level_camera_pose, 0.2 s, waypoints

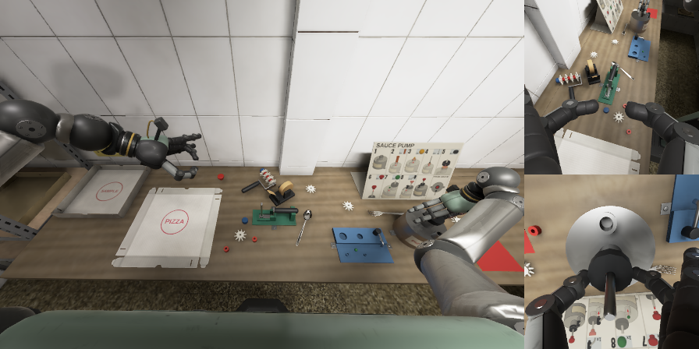R 685 631 323, 0 100 1, -100 0 2, 47, tips 0 -34 145, 23 89 140, 0 31 146, -23 87 141. L -186 363 351, 79 59 17, 21 0 -98, 29, tips 0 25 129, 23 -101 130, 0 -22 131, -23 -103 129. Base. Camera 1651, 0 76 65, 100 0 0
R671658331500600501400500502047t500500500i500500500m500500500r500500500 L453591338579559517521500402029t500500500i500500500m500500500r500500500 B500500500

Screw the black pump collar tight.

R671658330500600500412500547033t500528491m500461483r500498501 L453591338579559517521500402030t500501500i500499499r500501501
